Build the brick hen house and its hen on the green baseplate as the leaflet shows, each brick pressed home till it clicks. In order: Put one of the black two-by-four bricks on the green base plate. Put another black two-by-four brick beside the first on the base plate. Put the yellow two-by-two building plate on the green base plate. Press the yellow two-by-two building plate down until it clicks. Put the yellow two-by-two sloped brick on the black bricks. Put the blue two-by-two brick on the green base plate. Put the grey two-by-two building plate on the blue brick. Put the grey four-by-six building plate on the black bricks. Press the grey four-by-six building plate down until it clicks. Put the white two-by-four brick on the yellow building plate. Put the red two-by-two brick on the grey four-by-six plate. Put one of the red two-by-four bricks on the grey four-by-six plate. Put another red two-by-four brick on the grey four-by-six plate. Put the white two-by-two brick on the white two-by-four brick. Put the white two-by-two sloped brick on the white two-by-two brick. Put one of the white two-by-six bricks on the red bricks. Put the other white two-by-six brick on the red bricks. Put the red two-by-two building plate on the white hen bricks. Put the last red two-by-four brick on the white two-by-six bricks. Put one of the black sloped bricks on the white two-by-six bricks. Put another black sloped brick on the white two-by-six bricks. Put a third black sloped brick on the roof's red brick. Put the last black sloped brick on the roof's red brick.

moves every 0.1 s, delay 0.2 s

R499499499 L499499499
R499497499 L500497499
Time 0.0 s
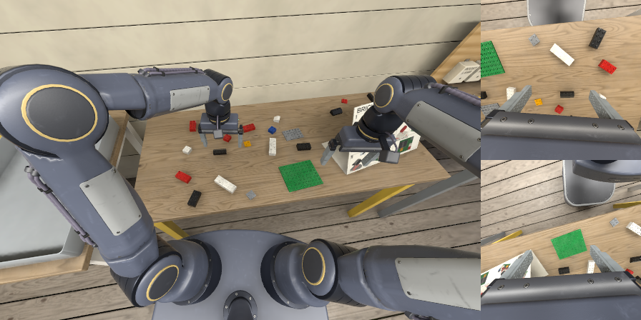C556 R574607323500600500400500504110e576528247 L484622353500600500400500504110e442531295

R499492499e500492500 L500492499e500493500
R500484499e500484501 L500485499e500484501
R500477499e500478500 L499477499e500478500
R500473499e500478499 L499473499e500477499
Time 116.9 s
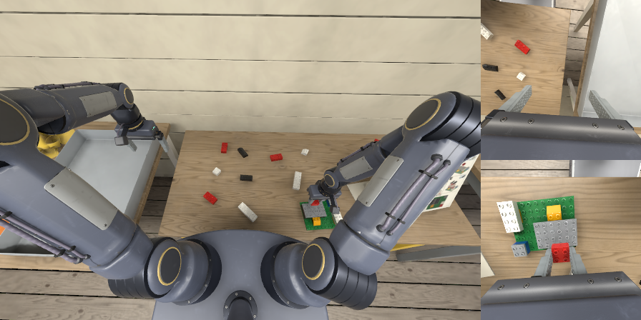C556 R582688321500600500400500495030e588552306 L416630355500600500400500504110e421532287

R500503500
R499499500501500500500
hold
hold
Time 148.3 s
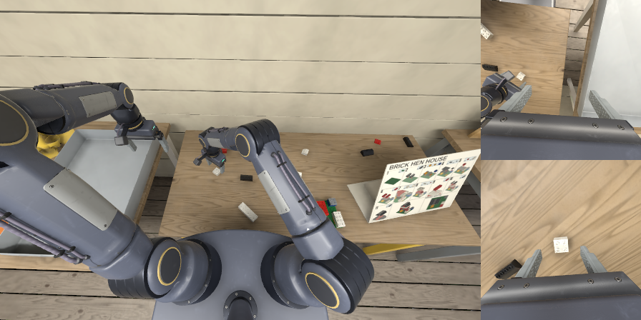C556 R469692371500600500420500560073e510584326 L416630355500600500400500504110e422532286

R500499500501500500477
R500505500501499500500
R500512499
R501519499
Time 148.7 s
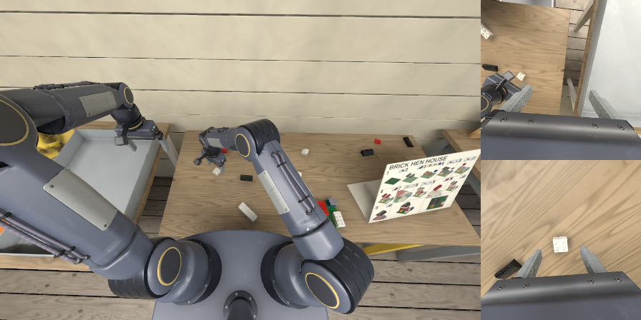C556 R469692371500600500420500560073e510584326 L416630355500600500400500504110e421532287

R501521499
R502517499
R501509499
R501504499
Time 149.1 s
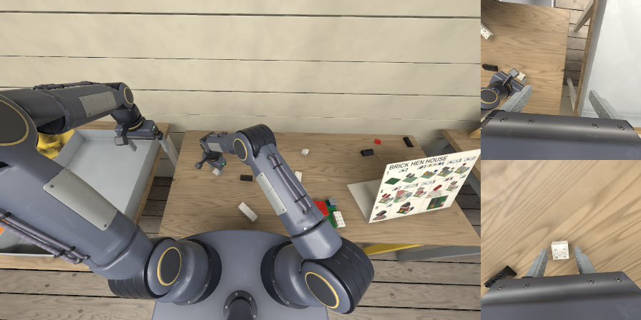C556 R469701371500600500420500560050e508590327 L416630355500600500400500504110e421532286

hold
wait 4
R502499499
hold
hold
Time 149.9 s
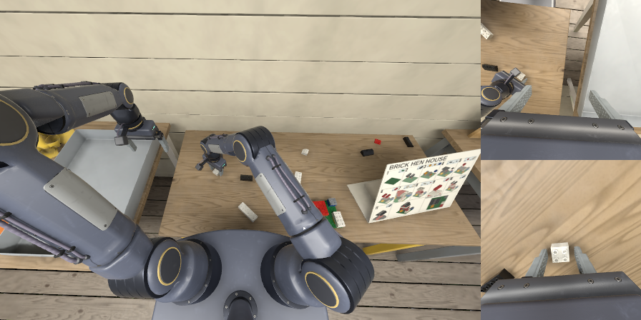C556 R469702371500600501420500560050e508591327 L416630355500600500400500504110e421532287

hold
R501499499500500500460
R501499499500500500460
R500499499500500500460
hold
R501499499500500500460
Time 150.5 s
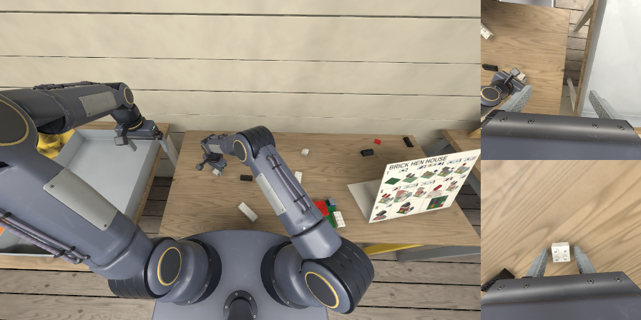C556 R469702371500600500420500560040e508591327 L416630355500600500400500504110e421532287

hold
hold
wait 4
R501491499
R504482497
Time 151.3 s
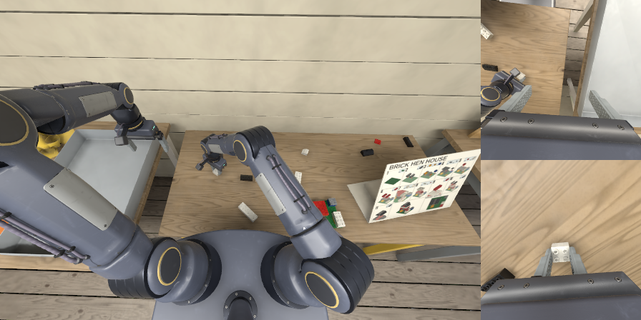C556 R469702371500600500420500560030e508591327 L416630355500600500400500504110e421532287

R518475491500499500500
R534473483500498500500
R548477477500497500500
R556483473499495500500
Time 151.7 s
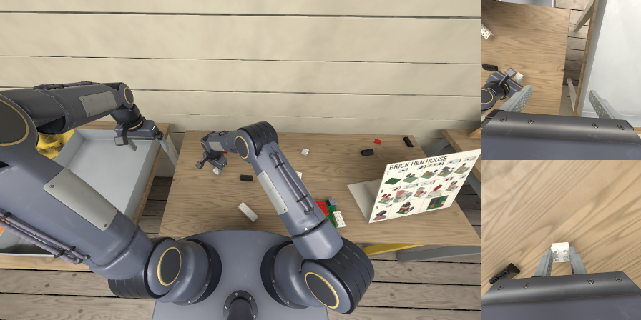C556 R474695369500600501419500559030e513579326 L416630355500600500400500504110e422532286

R559488471499493500500e539466498
R560490471500491500500
R560492470500490500500
R559492471499490499500
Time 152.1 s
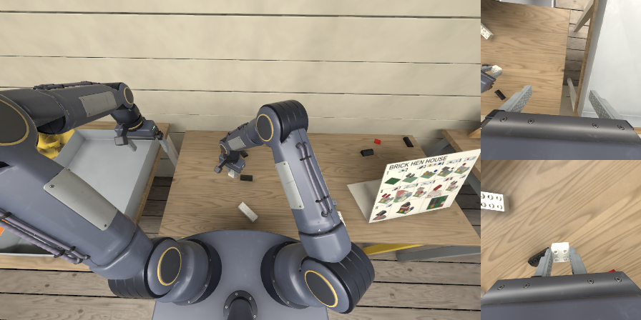C556 R497688358500600501414499552030e529563324 L416630355500600500400500504110e421532287

R561492470499490499500
R559493471500490500500
R559493471500490500500
R560492471500490499500
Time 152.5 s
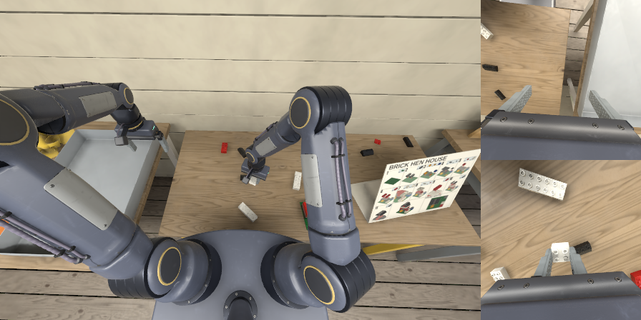C556 R521685346500600500408500539030e544554320 L416630355500600500400500504110e421532287

R560492471500491499500
R560492471500491500500
R559493472499490500500
R558493472499490500500e549493475
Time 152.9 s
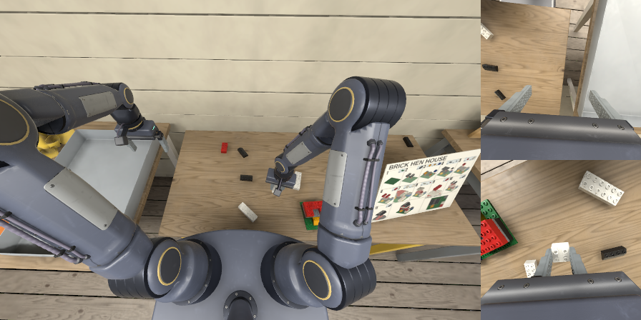C556 R546682333500600501403500525030e561547313 L416630355500600500400500504110e421532287

R559492471500490499500e550493469
R559492470500490499500e548494464
R560493470500490500500e546496461
R559495471500491500500e542499459
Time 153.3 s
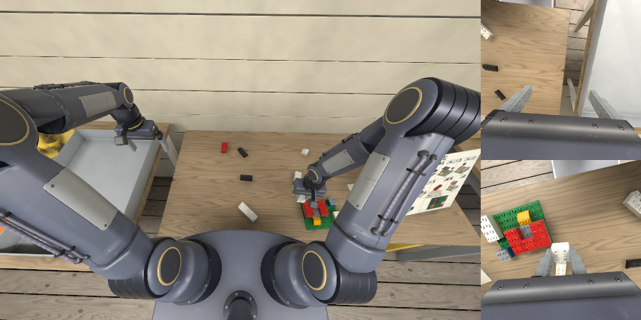C556 R567679323500600500401500513030e576545304 L416630355500600500400500504110e421532287

R559500472500492499500
R558506472500493499500
R549518476500496500500
R537528481500498500500
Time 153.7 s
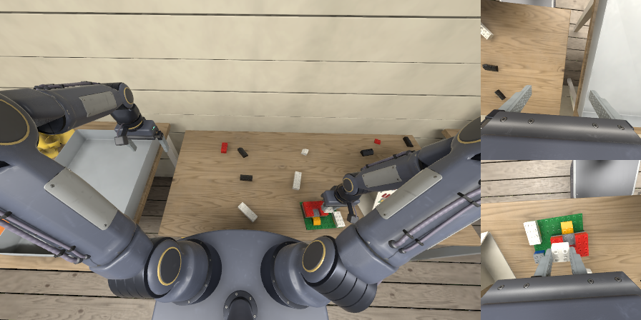C556 R594678309500600500400500498030e597545284 L416630355500600500400500504110e421532287

R521528489
R508522495
R500511499
hold
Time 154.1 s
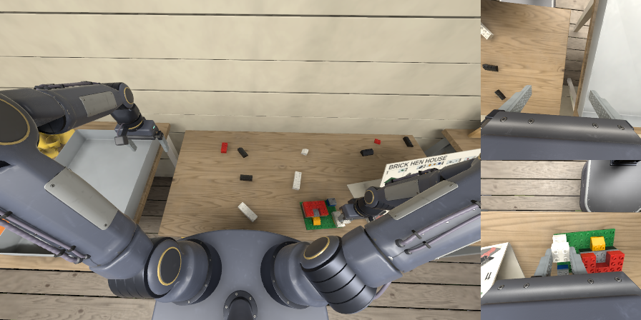C556 R607687303499600500400499495030e605552284 L416630355500600500400500504110e421532287

hold
hold
hold
hold
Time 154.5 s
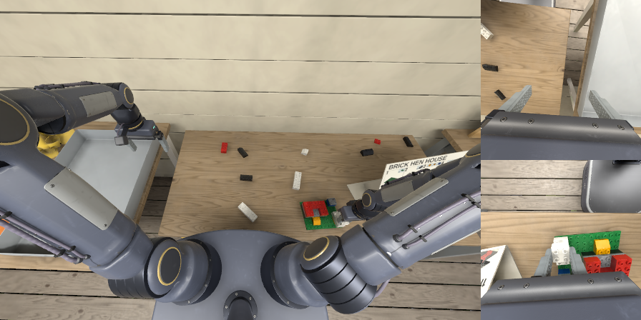C556 R607690303500600500400500495030e606555287 L416630355500600500400500504110e421532287

R499500499
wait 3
R499501499
R499503499
R499504500
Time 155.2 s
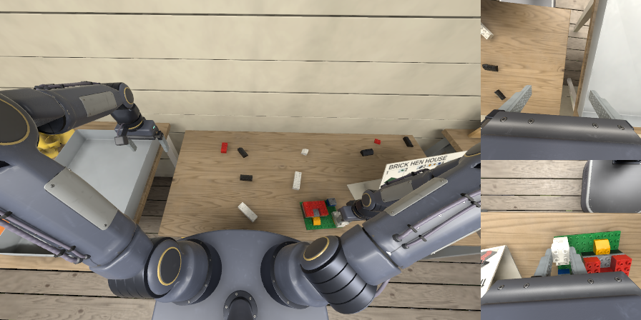C556 R607691303500600500400500495030e606555288 L416630355500600500400500504110e421532287

R500504500
R500504499
R500504499
R500503499
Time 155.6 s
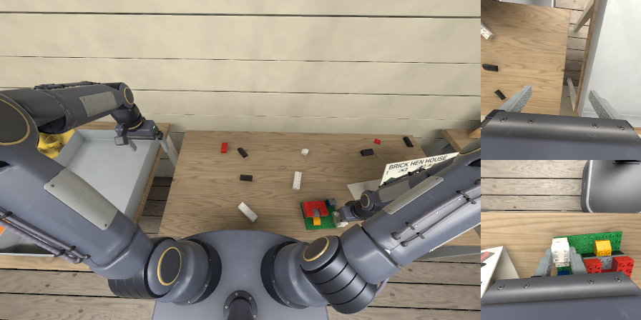C556 R607693303500600500400500495030e606557289 L416630355500600500400500504110e421532287

R500502499
R500502499
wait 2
R500506499
R500509499
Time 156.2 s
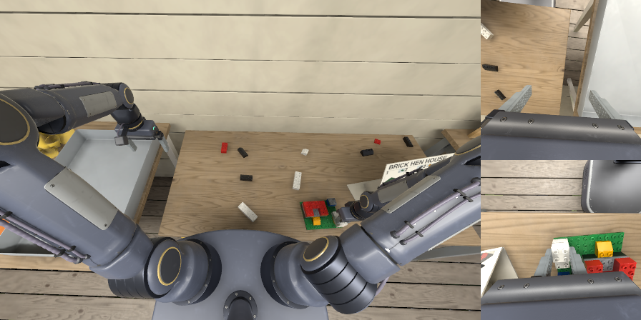C556 R607693303500600500400500495030e606557290 L416630355500600500400500504110e421532287

R500510499
R500510499
hold
R500509499
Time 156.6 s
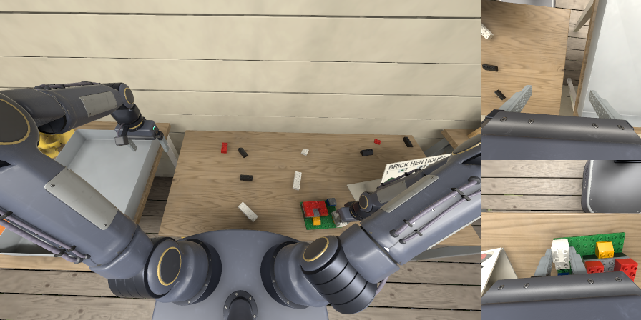C556 R608694303500600501400500495030e607558292 L416630355500600500400500504110e421533288

R500506499
R500502499
R500501499
hold
hold
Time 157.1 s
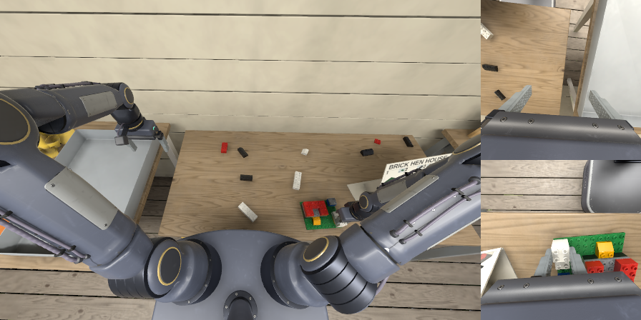C556 R607694303500600500400500495030e606558291 L416630355500600500400500504110e421533287

hold
R500501499500499500511
hold
R499501499500500500500
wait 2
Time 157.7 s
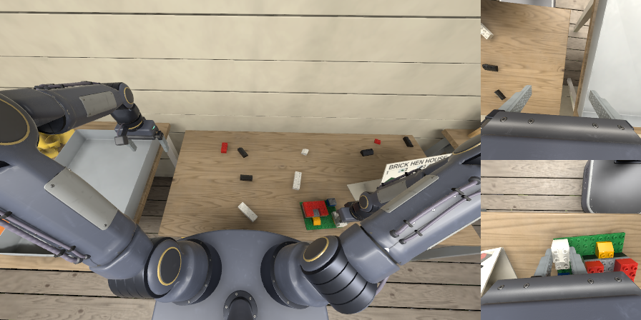C556 R607694303500600500400500494030e606558291 L416630355500600500400500504110e421532287

hold
hold
hold
R500492499500500500509
R500483501
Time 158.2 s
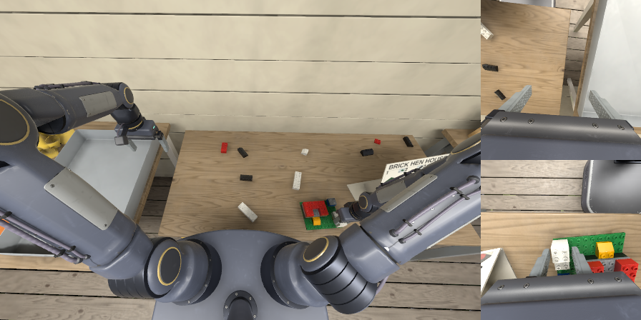C556 R607694302500600500400500494041e606558292 L416630355500600500400500504110e421532287

R498476509500502500500
R496474519500505500500
R493481537500514500500
R491490552500525500500
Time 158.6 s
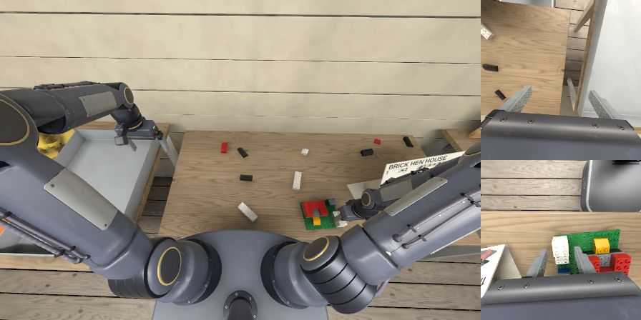C556 R607687305500600500400500496050e604552286 L416630355500600500400500504110e421532287

R489499560500536500500
R489503563500544500500
R489505563500547500500
R489506563501548500500e480520539
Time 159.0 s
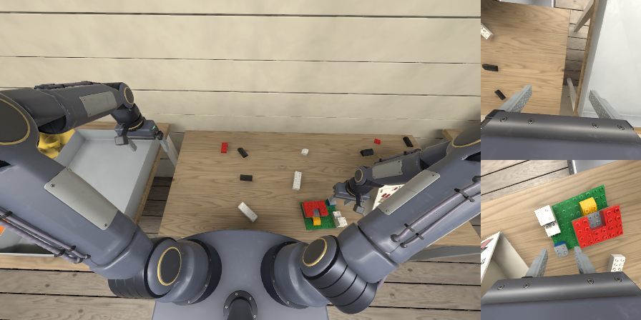C556 R603684327500600500407500536050e597554298 L416630355500600500400500504110e421532287

R489506562501548500500
R489506561500548500500
R488506563500549500500
R488507563501549500500
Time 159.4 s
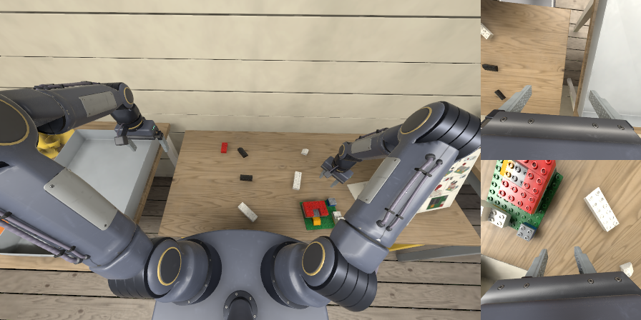C556 R600686350500600500444500583050e591560310 L416630355500600500400500504110e421532287

R489506564501548499500
R490506561501544499500
R490506561501536500500
R492505554501525500500
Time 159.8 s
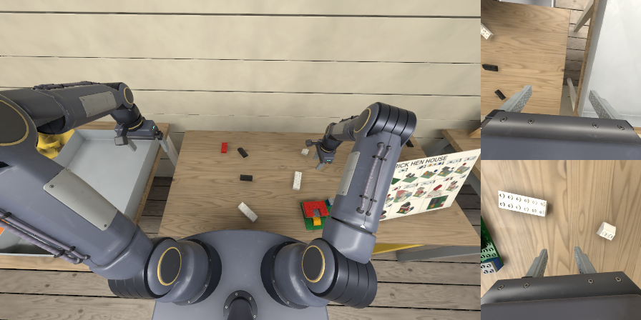C556 R595689380500600499519501598050e576578329 L416630355500600500400500504110e421532286

R494503540501513500500
R497501524501505500500
R500500511
hold
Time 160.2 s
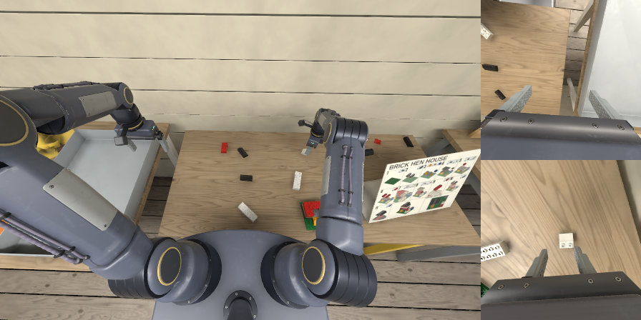C556 R592692399500600499548501588050e572592334 L416630355500600500400500504110e421532286

hold
hold
R500499499
R500500499
R500506498
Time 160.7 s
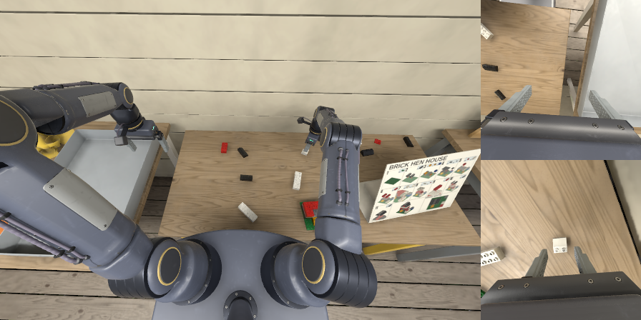C556 R592692402500600500549500587050e571596335 L416630355500600500400500504110e421532286

R500512497
R500518498
R500520499
R499517499
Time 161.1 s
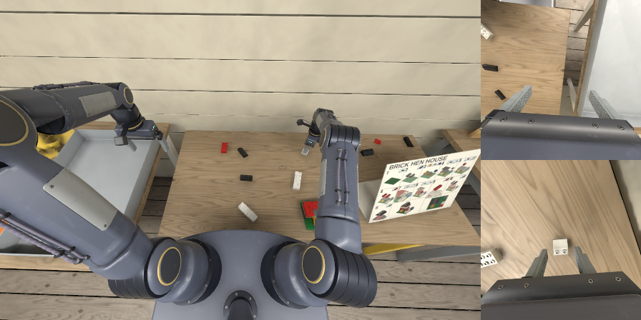C556 R592695401500600500549500587050e571598335 L416630355500600500400500504110e421532286

R499510499
R500504498
hold
hold
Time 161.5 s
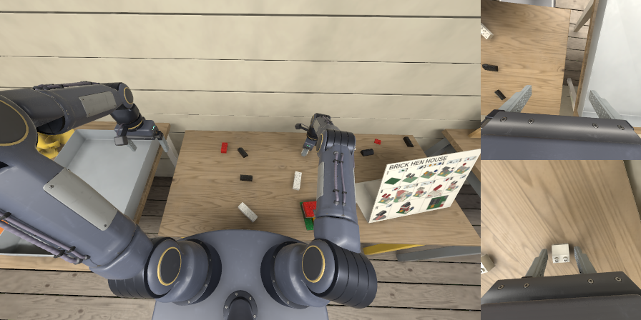C556 R591702401500600500549500587050e572604336 L416630355500600500400500504110e421532286

hold
R500499499500500499460
R500499499500500500460
R500500499500500500460
R500500499
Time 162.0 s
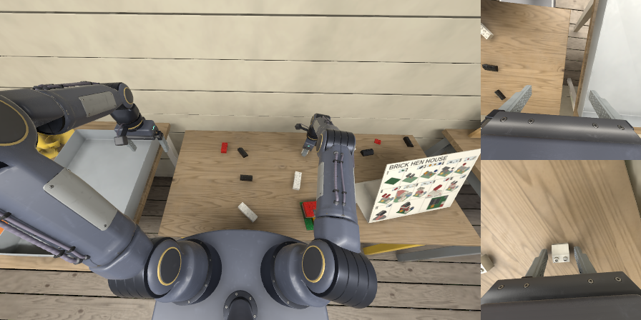C556 R592702401500600500549500587050e571604336 L416630355500600500400500504110e421532286

R500499499500500500460
R500498499500500500468
R500499499
hold
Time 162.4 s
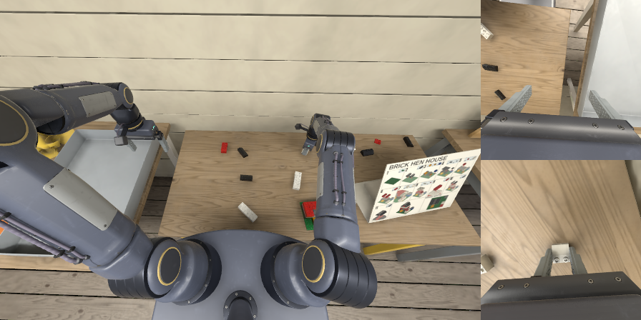C556 R592702401500600500549500587030e571604336 L416630355500600500400500504110e421532286

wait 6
R500499498
hold
hold
hold
R500490498
R501481495500498500500
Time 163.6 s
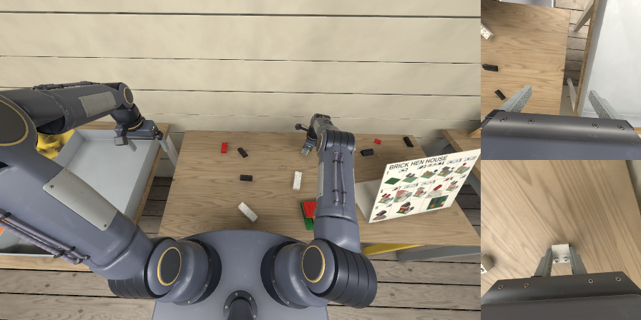C556 R592702401500600500549500587030e571604336 L416630355500600500400500504110e421532286

R504474481500493500500
R506474464500487500500
R509476450500474500500e517440479
R511481439500460500500e525445472
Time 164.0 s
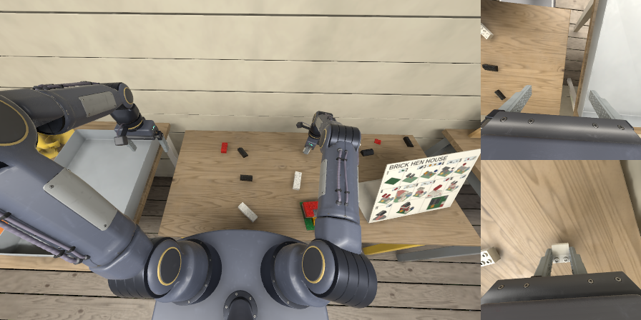C556 R593695396500600500543500590030e573588333 L416630355500600500400500504110e421532286

R511486434499452500500e529453468
R512488432499449500500e529461466
R511490433499448500500e529467464
R511491434499448500500
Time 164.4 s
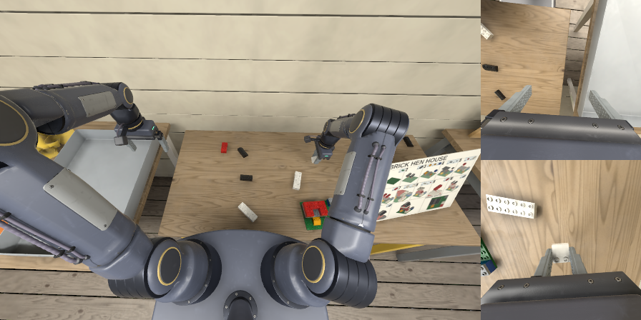C556 R596688375501600501496499600030e581571324 L416630355500600500400500504110e421532286

R512491434499448500500
R512491433499448500500
R512492433499448500500
R512493432499449500500
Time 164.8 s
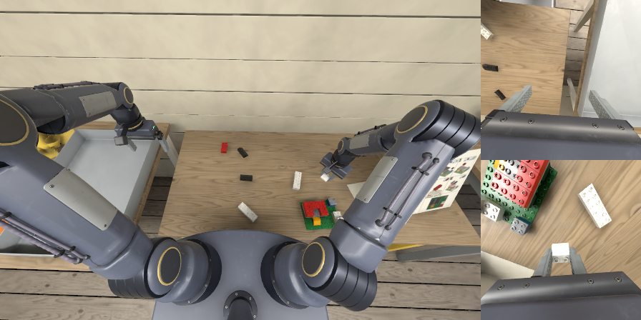C556 R601683345500600501422500563030e595556303 L416630355500600500400500504110e421532287

R511498437499460500500
R510504443500473500500
R507511460500485500500
R503516481
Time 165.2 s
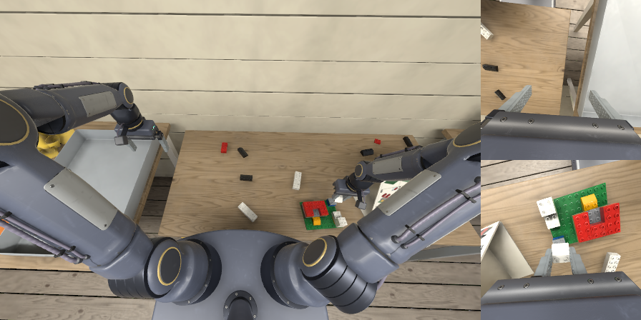C556 R605682318500600500400500503030e602550287 L416630355500600500400500504110e421532287

R500514494499499500500
hold
R500500499
hold
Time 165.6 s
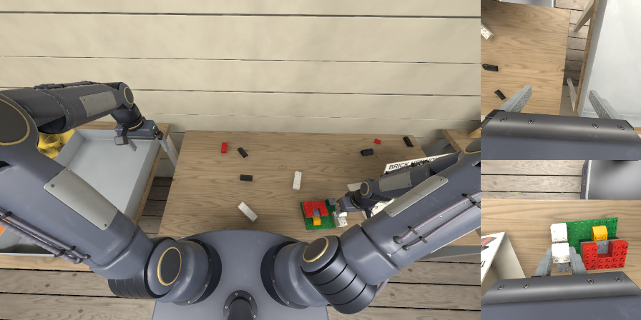C556 R607687310500600500400500494030e604553288 L416630355500600500400500504110e421532287

hold
R500500500
R500502501500499500500
R500506501
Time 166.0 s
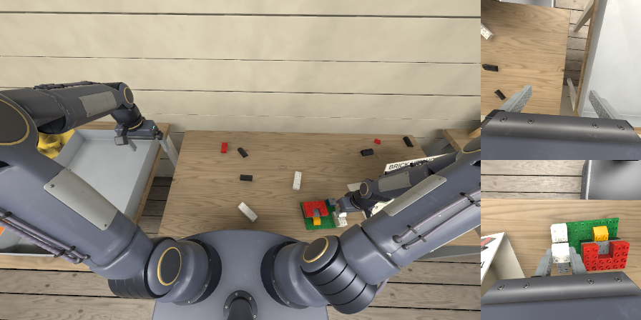C556 R607687310500600500400500494030e604553288 L416630355500600500400500504110e421532287

R500510500
R500511498
R500509498
R500506498
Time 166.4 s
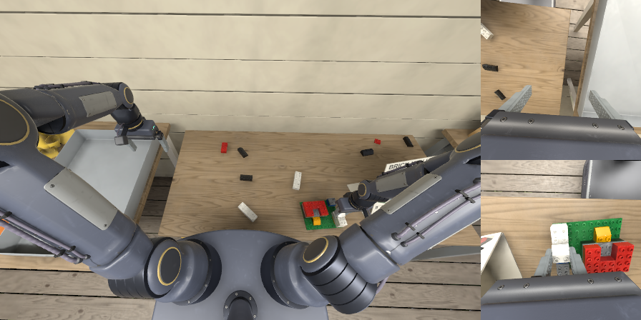C556 R607691310500600500400500493030e605556291 L416630355500600500400500504110e421532287

R500504499
R500503499
R499503499
R500502499
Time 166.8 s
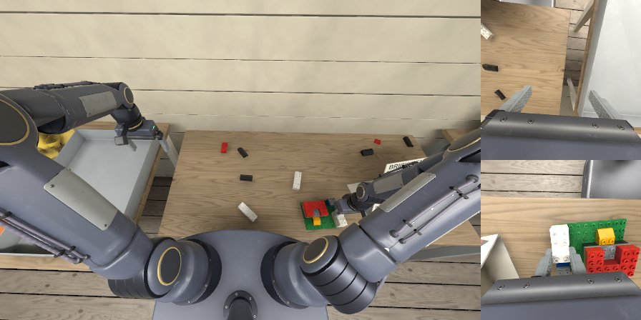C556 R607693310500600500400500494030e605558293 L416630355500600500400500504110e421532287

hold
hold
R500505499
R500509499
R500510499
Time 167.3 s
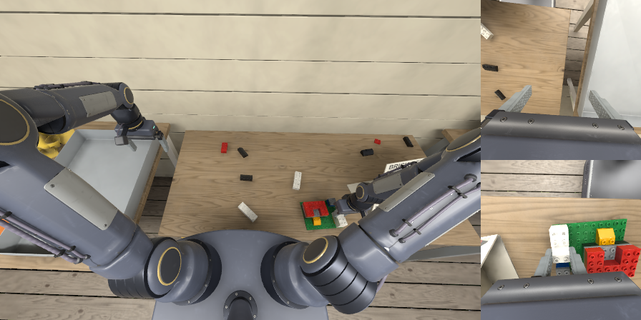C556 R607693310500600500400500494030e605559294 L416630355500600500400500504110e421532287

R500510499
hold
R500509499
R500505499
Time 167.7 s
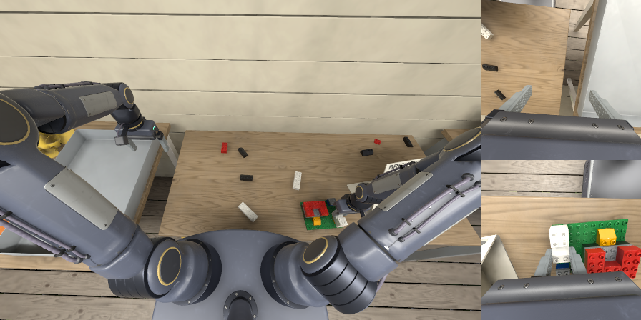C556 R607694311500600500400500494030e606559295 L416630355500600500400500504110e421533288

R500502499
R500501499
hold
hold
hold
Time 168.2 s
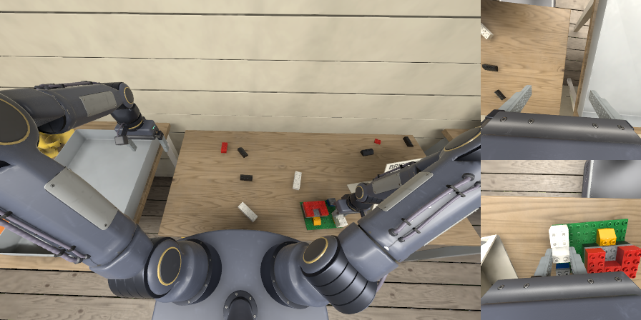C556 R607694310500600500400500494030e605559294 L416630355500600500400500504110e421532287

R499501499500500500511
hold
hold
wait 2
R500499499
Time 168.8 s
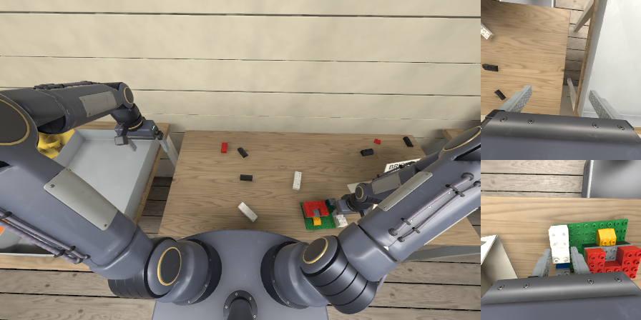C556 R607694310500600500400500494041e605559294 L416630355500600500400500504110e421532287

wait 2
R500491499501500500509
R499482499
R493469499500499500500
R483462500500498500500
